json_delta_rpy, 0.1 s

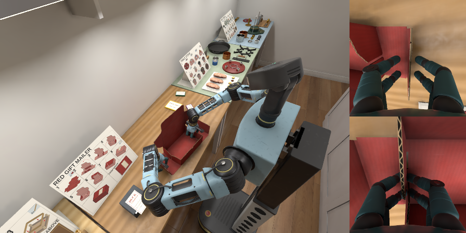R 458 -118 18, 1 -1 -100, 3 100 -1, 0, tips 20 -11 131, 19 3 125, -19 7 126, -19 -7 126. L 468 215 59, -1 -20 -98, 3 98 -20, 28, tips 18 22 131, 19 -22 131, -19 -22 131, -19 22 131. Base. Camera 22 534 1059, 46 -51 -73, -78 -62 -7

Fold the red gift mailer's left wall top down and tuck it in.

{}
